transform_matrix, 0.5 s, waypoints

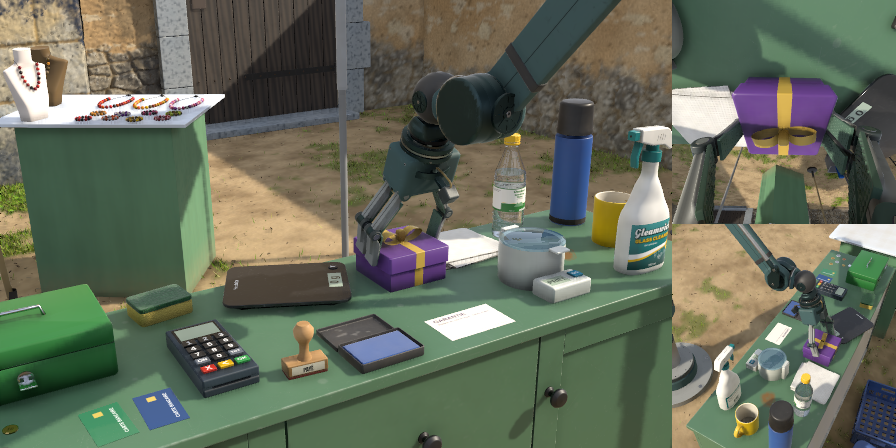R 1039 60 63, 36 0 -93, 0 100 0, 129. Camera -65 794 580, 83 -45 -34, -48 -87 -2
matrix: -0.934 0.003 0.356 1.039 0.003 1.000 0.000 0.060 -0.356 0.001 -0.934 0.063; gripper: 0.129

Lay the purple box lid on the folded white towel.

matrix: -0.934 -0.004 0.357 1.039 -0.003 1.000 0.002 0.060 -0.357 0.001 -0.934 0.086; gripper: 0.123
